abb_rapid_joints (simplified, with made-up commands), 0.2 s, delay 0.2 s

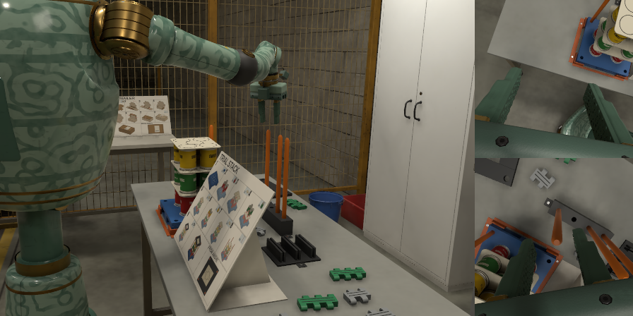R joints 67 41 -47 51 91 -109 -128, 583 -457 339, 16 -4 -99, -28 -96 0, 40. L joints 89 42 -78 97 111 -79 -155, 531 121 481, 34 -45 -83, -80 -60 0, 66. Torso joints 567. Base. Camera -891 -700 563, 95 23 -23, 24 -97 1
T_ROB_R: MoveAbsJ [67.3,40.7,-47.1,50.9,91.5,-108.9,-127.8], v10, fine, tool0;
T_ROB_R: g_MoveTo 39.7;
T_ROB_L: MoveAbsJ [89.5,42.0,-78.3,97.4,111.4,-79.1,-155.3], v10, fine, tool0;
T_ROB_L: g_MoveTo 66.3;
Set_torso [567.0];
Set_base [0.0,0.0,0.0];

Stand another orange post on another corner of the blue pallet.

T_ROB_R: MoveAbsJ [62.4,41.3,-47.1,52.8,88.5,-103.0,-129.4], v100, fine, tool0;
Set_base [-0.2,0.1,0.0];
